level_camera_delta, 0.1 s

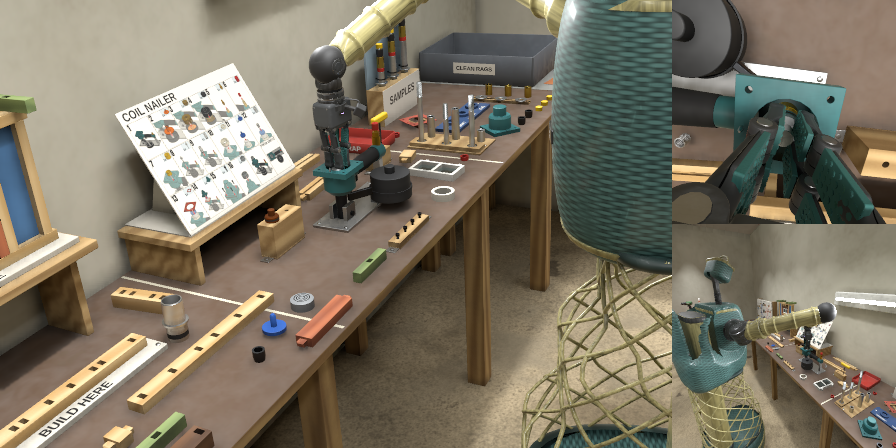R -60 685 1851, 0 100 0, -63 0 -77, 11. Base. Camera 845, -4 42 91, 100 9 0

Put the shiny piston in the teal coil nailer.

R500500500500500500513
